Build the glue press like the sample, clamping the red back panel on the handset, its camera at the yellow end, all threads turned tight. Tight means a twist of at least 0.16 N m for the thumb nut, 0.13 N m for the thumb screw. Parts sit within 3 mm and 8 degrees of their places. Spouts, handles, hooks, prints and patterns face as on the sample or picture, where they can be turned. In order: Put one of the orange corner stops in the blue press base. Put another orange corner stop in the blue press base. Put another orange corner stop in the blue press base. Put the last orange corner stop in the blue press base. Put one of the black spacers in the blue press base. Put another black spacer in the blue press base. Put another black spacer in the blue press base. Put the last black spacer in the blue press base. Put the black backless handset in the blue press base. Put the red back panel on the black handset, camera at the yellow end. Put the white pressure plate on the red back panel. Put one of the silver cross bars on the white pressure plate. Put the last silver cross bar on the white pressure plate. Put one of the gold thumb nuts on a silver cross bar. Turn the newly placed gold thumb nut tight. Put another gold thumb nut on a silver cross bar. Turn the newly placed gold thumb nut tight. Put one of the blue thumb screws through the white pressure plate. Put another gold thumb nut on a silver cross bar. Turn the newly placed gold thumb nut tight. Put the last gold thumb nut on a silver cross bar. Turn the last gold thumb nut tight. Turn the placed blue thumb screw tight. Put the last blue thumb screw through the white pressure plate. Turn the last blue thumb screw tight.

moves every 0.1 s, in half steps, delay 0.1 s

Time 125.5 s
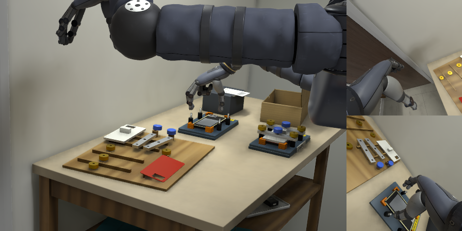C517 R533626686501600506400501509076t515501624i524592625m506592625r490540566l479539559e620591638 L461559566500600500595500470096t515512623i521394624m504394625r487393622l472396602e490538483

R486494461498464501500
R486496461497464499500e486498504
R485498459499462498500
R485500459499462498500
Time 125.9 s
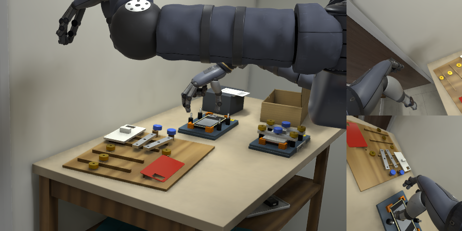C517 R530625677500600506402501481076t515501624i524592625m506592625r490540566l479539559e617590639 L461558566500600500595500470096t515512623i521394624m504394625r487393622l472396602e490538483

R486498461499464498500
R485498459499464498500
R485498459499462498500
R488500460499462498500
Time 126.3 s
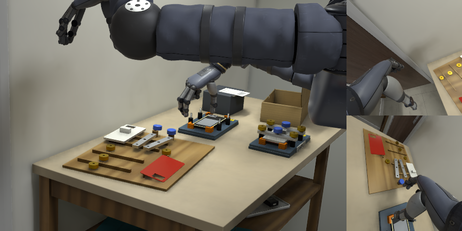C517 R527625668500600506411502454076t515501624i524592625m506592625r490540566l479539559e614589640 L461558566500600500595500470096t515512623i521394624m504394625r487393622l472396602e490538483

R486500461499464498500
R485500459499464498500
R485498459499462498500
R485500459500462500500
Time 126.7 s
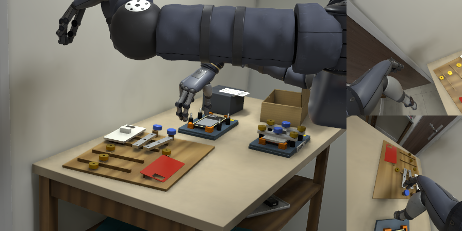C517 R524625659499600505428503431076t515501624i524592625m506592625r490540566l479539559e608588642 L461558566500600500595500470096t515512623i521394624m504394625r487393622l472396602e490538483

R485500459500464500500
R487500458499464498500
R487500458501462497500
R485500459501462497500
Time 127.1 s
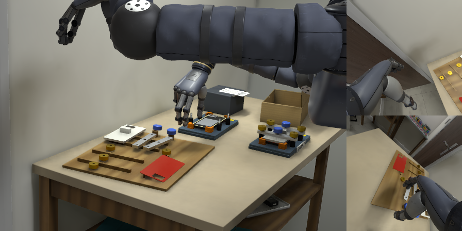C517 R521625651499600505450504413076t515501624i524592625m506592625r490540566l479539559e602588642 L461558566500600500595500470096t515512623i521394624m504394625r487393622l472396602e490538483

R485498459499464498500
R485498459500464500500
R487500458500462500500
R486500461502462499500
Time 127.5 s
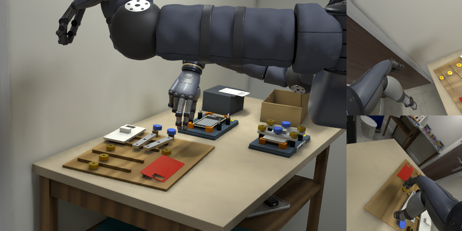C517 R518625642498600505477505403076t515501624i524592625m506592625r490540566l479539559e594588641 L461558566500600500595500470096t515512623i521394624m504394625r487393622l472396602e490538483

R485500459502464499500e467488505
R485500459502464499500e469480508
R486498461500464500500e469476511
R487498458499462498500e466474510
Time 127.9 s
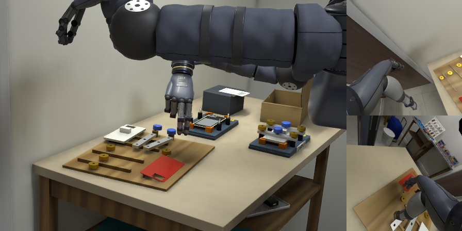C517 R515625633497600506505506400076t515501624i524592625m506592625r490540566l479539559e587584642 L461558566500600500595500470096t515512623i521394624m504394625r487393622l472396602e490538483

R488500460501462497500e464478504
R485500459500464500500e464480500
R485500459500464500500e462484496
R485500459502464499500e462482496
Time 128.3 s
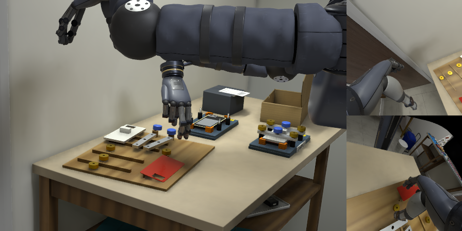C517 R512625624496600505532506406076t515501624i524592625m506592625r490540566l479539559e579580642 L461559566500600500595500470096t515512623i521394624m504394625r487393622l472396602e490538483

R485502459502464499500e460476497
R485502459500462500500e462478494
R488504460500462500500e460480490
R488504460501464502500e459482489
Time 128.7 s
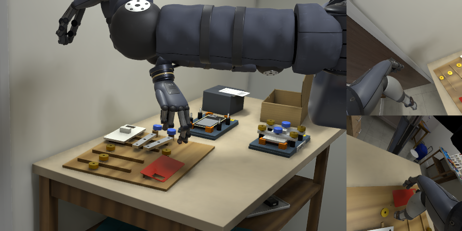C517 R509625615495600505558507419076t515501624i524592625m506592625r490540566l479539559e570575641 L461558566500600500595500470096t515512623i521394624m504394625r487393622l472396602e490538483

R485506459501464502500e460482486
R486510461500462500500e457484482
R488512463502462499500e456482481
R488516463503464501500e460484479
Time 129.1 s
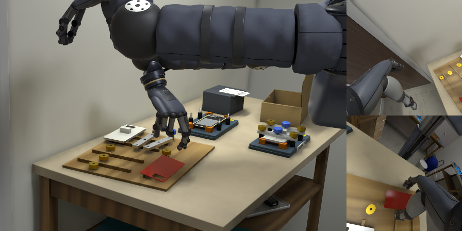C517 R506628607494600505578508438076t515501624i524592625m506592625r490540566l479539559e561571637 L461559566500600500595500470096t515512623i521394624m504394625r487393622l472396602e490538483

R488520467501466502500
R492524477500470500500
R496524486500478500500
R497518492501486502500
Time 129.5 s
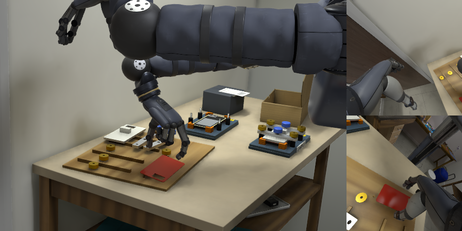C517 R504632601492600504590508457076t515501624i524592625m506592625r490540566l479539559e555571632 L461558566500600500595500470096t515512623i521394624m504394625r487393622l472396602e490538483

R499512496501490502500
R501506497
hold
hold
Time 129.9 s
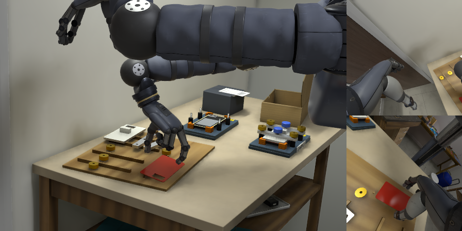C517 R503634601491600504592509461076t515501624i524592625m506592625r490540566l479539559e554572631 L461559566500600500595500470096t515512623i521394624m504394625r487393622l472396602e490538483

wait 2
R500506500499500498500
R499512503
R499516503
R499518503
R499518503
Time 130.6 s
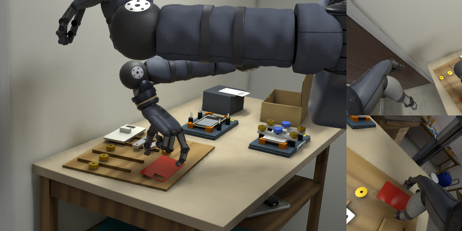C517 R503637601492600503592508461076t515501624i524592625m506592625r490540566l479539559e554573630 L461559566500600500595500470096t515512623i521394624m504394625r487393622l472396602e490538483

R498518501499500498500
R500516500
R502514499
R500510500
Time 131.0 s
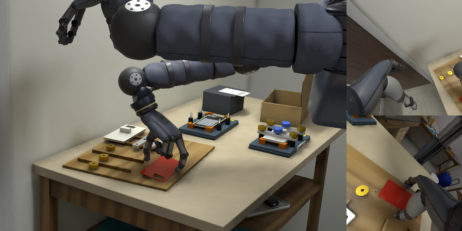C517 R503641602493600503592507461076t515501624i524592625m506592625r490540566l479539559e554574629 L461559566500600500595500470096t515512623i521394624m504394625r487393622l472396602e490538483

R500506500
R500504500
hold
hold
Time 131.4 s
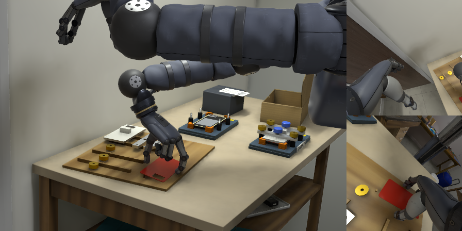C517 R503641601493600503592507461076t515501624i524592625m506592625r490540566l479539559e554574629 L461558566500600500595500470096t515512623i521394624m504394625r487393622l472396602e490538483

hold
hold
Rm500501501
Rt500505500i500494500m500495500
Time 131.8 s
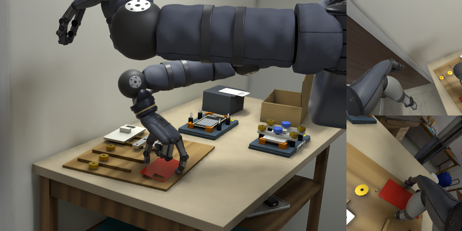C517 R503642601494600502592507461076t515501624i524592625m506592625r490540566l479539559e554574629 L461558566500600500595500470096t515512623i521394624m504394625r487393622l472396602e490538483

hold
Rt500505500i500494500
Rt500505500i500494500m500495500
Rt500505500i500494500m500495500
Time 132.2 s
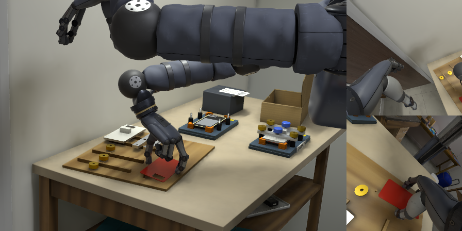C517 R503642601494600502592507461065t515507624i524585625m507591625r490540566l479539559e554574629 L461558566500600500595500470096t515512623i521394624m504394625r487393622l472396602e490538483

Rt500504500i500495500
Rt500499500i500495500m500500501
Rt500502500i500499500m500499500
Rt501507500i500497500m500497500r500500498l500500499
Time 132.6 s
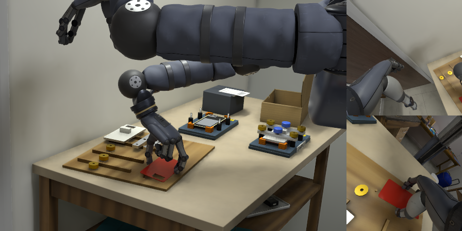C517 R503642601493600502592507461062t515508624i524581625m507589625r490540566l479539559e554574629 L461558566500600500595500470096t515512623i521394624m504394625r487393622l472396602e490538483

Rt501509500m500496500r500500497l501500497
Ri500496500
Rr500500497l501500497
Ri500494500r500500497
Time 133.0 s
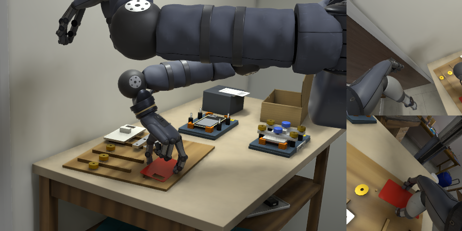C517 R503642601493600503592507461059t515510624i524582625m507586625r490540563l479539556e554574629 L461558566500600500595500470096t515512623i521394624m504394625r487393622l472396602e490538483

Rl500500498
Rr500501497l500500498
Rt500508500m500498500l500501498
R501504502499500498500t500509499i499493499m500498500r500501498l500501498
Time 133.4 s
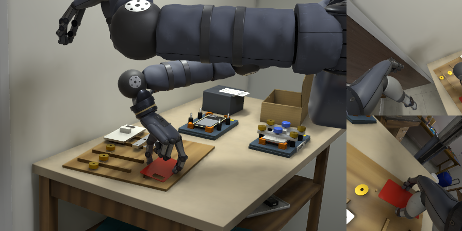C517 R503642601493600503592507461058t515510625i524582626m507585625r490540559l479540554e554574629 L461558566500600500595500470096t515512623i521394624m504394625r487393622l472396602e490538483

R499506503498500494500m500498500r500501498
Rl500501498
R500504500
Rt501507500i500495500m500495500r500501499l500501499
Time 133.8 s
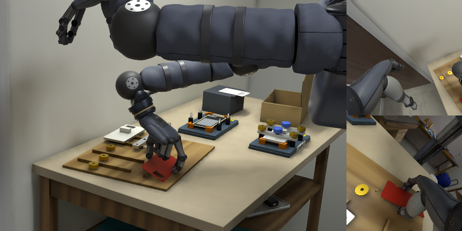C517 R503642601496600502592504461048t515517624i523577625m507584625r490541557l478541552e552574627 L461558566500600500595500470096t515512623i521394624m504394625r487393622l472396602e490538483

Ri500494500
Rm500495500
Rt500505500i500492500m500496500r499501499
R498502501t500502500i500495500m500498500r500501499
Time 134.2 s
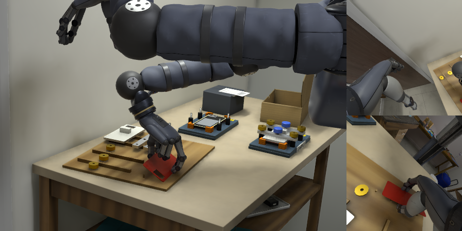C517 R503642601497600502592504461042t515521624i524576625m507580625r490542556l478541551e552574627 L461558566500600500595500470096t515512623i521394624m504394625r487393622l472396602e490538483

R498500501t500499500i500499500m500501500r500499500
Rt500497500i500502500m500502500r500499501
R497498502t500496500i500504500m500504500
R497498502t500495500i500504500m500505500
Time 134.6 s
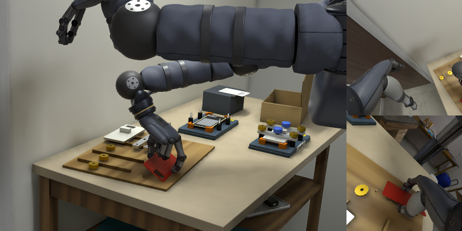C517 R503642601496600502592504461046t515519624i524578626m507582625r490542557l478541551e552574627 L461558566500600500595500470096t515512623i521394624m504394625r487393622l472396602e490538483

Rt500492500i500507500m500507500r500500501l500499501
R498500501t500485500i500513499m500512500r500500503l500500503
R497498502t500487500i500511500m500508500r500499503l500499503
R496498501t500491500m500503500l501497504
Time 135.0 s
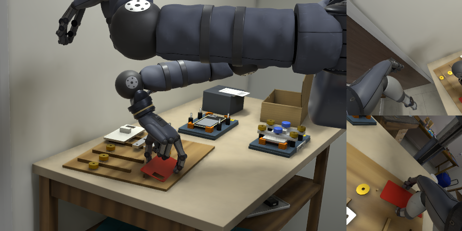C517 R502642602496600502592504461072t515505624i524591625m507593625r490541559l478541554e552574627 L461558566500600500595500470096t515512623i521394624m504394625r487393622l472396602e490538483

R497498499r500499506l501498504
Rl501499503
hold
Rr500500502l500500502
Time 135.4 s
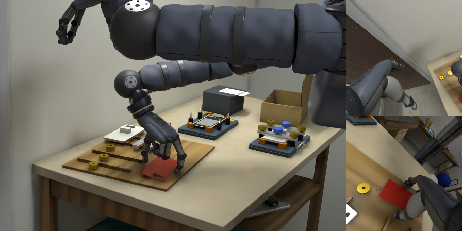C517 R502641602496600502592504461076t515502624i524593626m507593625r490540566l479539559e552574627 L461558566500600500595500470096t515512623i521394624m504394625r487393622l472396602e490538483

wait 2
R502498499504496509500t500505500i500496500m500495500
R505496497506492517500
R508496495505494516500i500496500
R510498493502496511500t500504500i500499500
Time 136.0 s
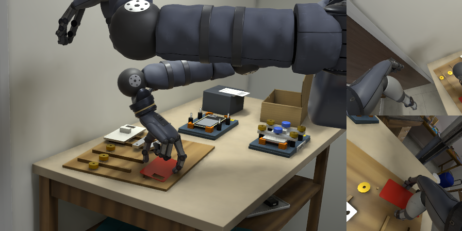C517 R502641602488599505593513464068t515506624i524589626m507588625r490540566l478539559e555574630 L460559566500600500595500470096t515512623i521394624m504394625r487393622l472396602e490538483

R507500496t500501500i500499500
R502504499i500499500
Rt500499500
hold
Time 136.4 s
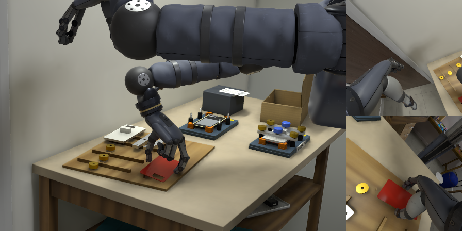C517 R503641601485599505593516466065t515507624i524588625m507588625r490540566l478539559e556574631 L461558566500600500595500470096t515512623i521394624m504394625r487393622l472396602e490538483

R499506498
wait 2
R500504500501500502500t500505500i500496500m499496500
Ri500495500m500495500
Rt500505500m500495500
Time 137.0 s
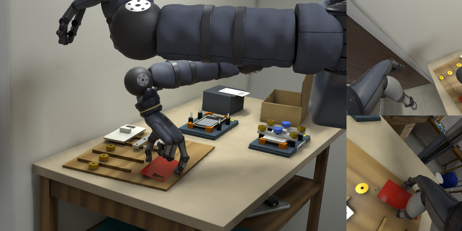C517 R503641601485599505593516466062t515509624i524587625m506586625r490540566l478539559e556574631 L461558566500600500595500470096t515512623i521394624m504394625r487393622l472396602e490538483

Rt500505500i500495500m500495500
Rt499500500i500495500m499500500
Rt500499500i500495500
Ri500495500
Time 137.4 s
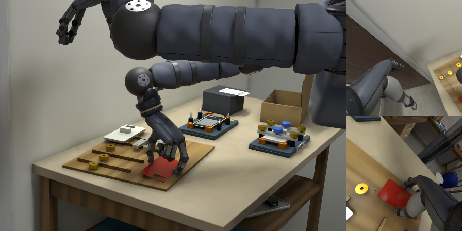C517 R503641601485599505593516466057t515512624i524583625m506584625r490540566l478539559e556574631 L461558566500600500595500470096t515512623i521394624m504394625r487393622l472396602e490538483

Ri500495500
Rt500501500i500499500
Rt500506500i499497500m500498500r500500499
Rt500511500i499495500m500496500r500500497l501501498
Rt500507500i499496500
Rt501507500r500500497l501500497
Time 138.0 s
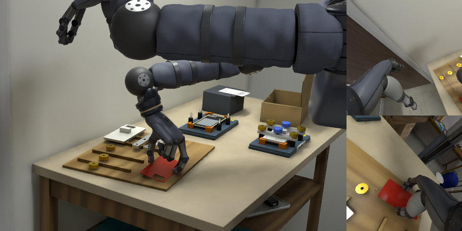C517 R504641601485599505593516466052t515516624i524581626m506583625r490540564l479539558e556574632 L461558566500600500595500470096t515512623i521394624m504394625r487393622l472396602e490538483

Rt501506499i499496499r500500497l500500498
Rt501507499i500495499m501496499r500500497l500500498
R498502501t501508499m500495499r500500497l500500498
R499482503499508498500
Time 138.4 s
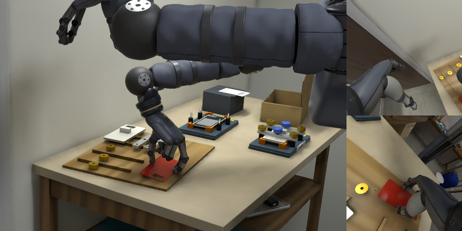C517 R503641601484599505592517466051t515516624i524581625m506583625r490540560l479539555e557574632 L461558566500600500595500470096t515512623i521394624m504394625r487393622l472396602e490538483

R501462504499518498500t501509499i499494500m500494499r500501497l501501498
R502454511499528498500t501512499i499491500m500492499l501501498
R508460519499536498500t500508499i499493500m500493500l500501498e518484527
R509468525499536498500t499498501i500498500m500499501r500499508l500499507
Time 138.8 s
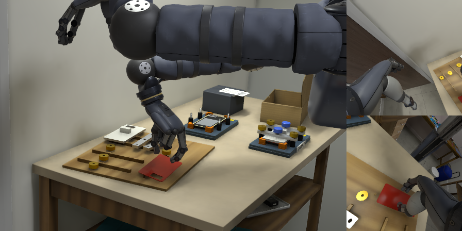C517 R504632603487599508584515448031t516527623i523572625m506575624r490541558l479540552e559571636 L461558566500600500595500470096t515512623i521394624m504394625r487393622l472396602e490538483

R505482518499522498500t499499501i501497500m500497501
R502494506t499499501i501497500m500496500l500499506
Rt500502500m500495500
Rt500503500i500497500m500495500
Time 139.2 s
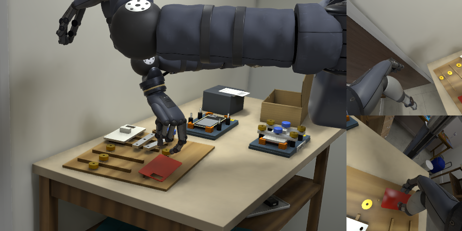C517 R505630606488599508579514440028t515527624i524569625m506571625r490540566l479539560e561570638 L460558566500600500595500470096t515512623i521394624m504394625r487393622l472396602e490538483

R500488500500504500500t500490500i500508500m500506500
R500462500499516498500t500481500i500517500m500516500
R501438504497526495500i500516500
R502424513495530496500
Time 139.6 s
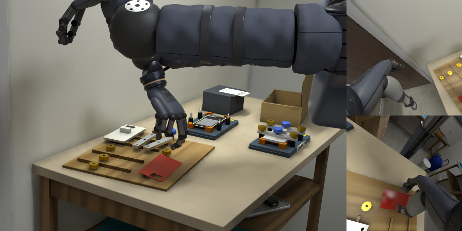C517 R505622606491599508572512432056t515512624i524582625m506583625r490540566l479539560e562568640 L461558566500600500595500470096t515512623i521394624m504394625r487393622l472396602e490538483

R508424526495532496500
R513436546494534494500
R518454565494534494500
R521472577495534496500
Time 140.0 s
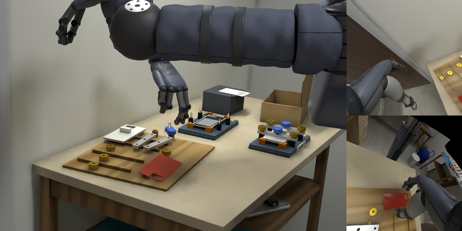C517 R508609615496600506553507416062t515508624i524585625m506585625r490540566l479539560e569564646 L461558566500600500595500470096t515512623i521394624m504394625r487393622l472396602e490538483

R524488580495534496500
R524496580493534497500e549484528
R523500571493530497500
R517500556496524498500
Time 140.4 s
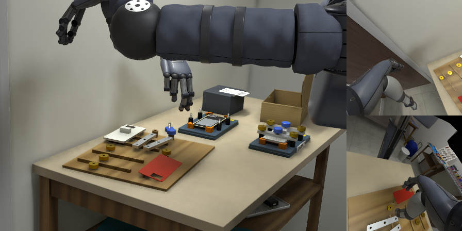C517 R513607632499600501531502405062t515508624i524585625m506585625r490540566l479539560e579560652 L461558566500600500595500470096t515512623i521394624m504394625r487393622l472396602e490538483

R512500537497516499500
R507500522499510498500
R504500514500506500500
R502500506500502500500
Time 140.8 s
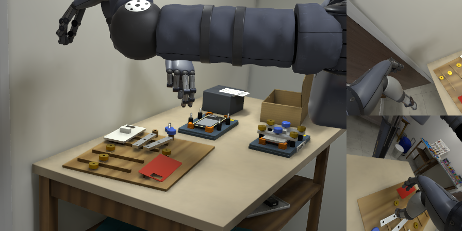C517 R515607638500600500522500402062t515508624i524585625m506585625r490540566l479539560e583560654 L461559566500600500595500470096t515512623i521394624m504394625r487393622l472396602e490538483

hold
hold
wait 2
R494484480503492501500t500494500i500506500m500506500
R486470461506482501500i500507500m500507500
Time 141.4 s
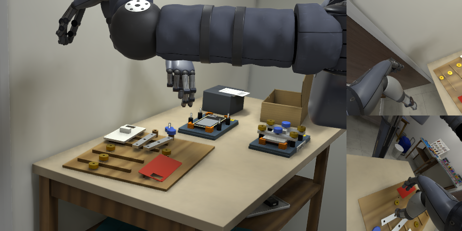C517 R515607638500600500522500403062t515508624i524585625m506585625r490540566l479539560e582560653 L461558566500600500595500470096t515512623i521394624m504394625r487393622l472396602e490538483

R481474441507474503500
R477486429507468503500
R475496425509466503500
R475502425509466503500e451492480
